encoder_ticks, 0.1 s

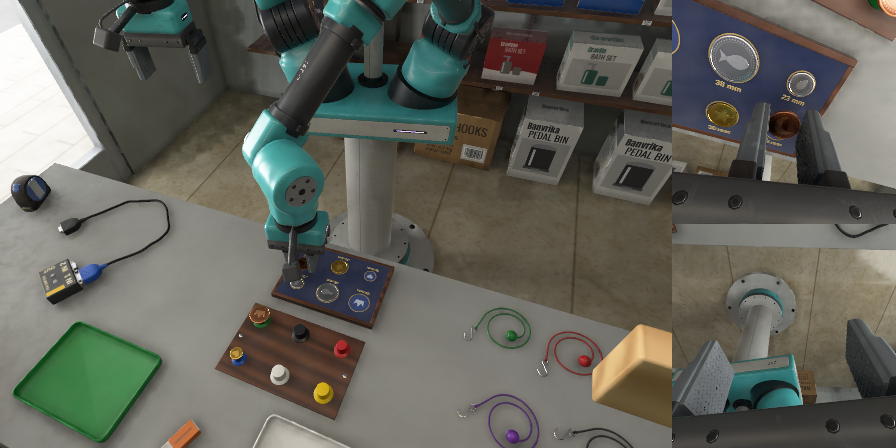R joints -13 11 114 -22 62 25, 494 -270 316, 0 0 -100, 0 -100 0, 94. L joints -26 57 90 -27 45 47, 662 -35 59, 3 1 -100, -1 -100 -1, 25. Camera 1085 135 641, -65 -16 -74, -19 98 -5
1897,2171,3340,1797,2756,2330,94,1750,2696,3069,1735,2555,2584,25

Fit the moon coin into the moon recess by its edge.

1897,2171,3340,1796,2756,2330,94,1741,2677,3128,1741,2536,2601,21
